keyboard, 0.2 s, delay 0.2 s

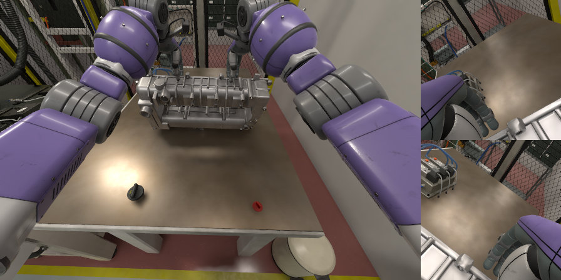R 80 217 569, -4 100 1, -5 -1 100, 23, tips 17 30 123, 21 67 125, 4 68 125, -13 67 121. L -121 213 573, 6 100 0, 1 0 -100, 21, tips 13 -32 123, 21 -67 126, 4 -67 126, -12 -67 121. Base. Head 3 45. Camera 1395, 0 70 71, 100 0 0

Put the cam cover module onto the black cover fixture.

R> z5 thumb -1 -1 0 L> f1 w1 z7 thumb 1 2 1
